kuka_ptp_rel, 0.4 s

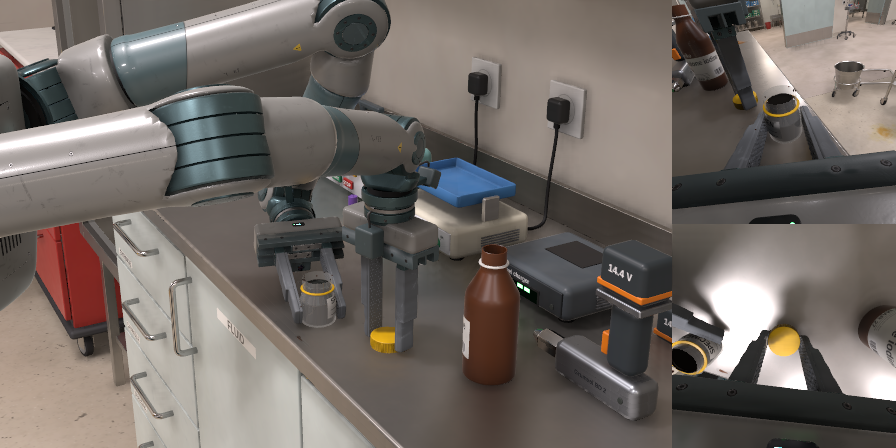R joints 102 -17 -109 67 110 -74 -158, 559 233 18, 0 0 -100, 85 -53 0, 46. L joints 111 18 146 130 89 95 163, 451 270 20, 47 -81 -34, -86 -50 0, 49. Torso joints 677. Camera 827 -852 613, -28 89 -37, 96 29 -2

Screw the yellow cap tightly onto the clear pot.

R: PTP_REL {A1 1.11, A2 0.34, A3 1.07, A4 0.22, A5 0.55, A6 -1.12, A7 -0.06}
R: GRIP(37.9)
L: GRIP(39.9)
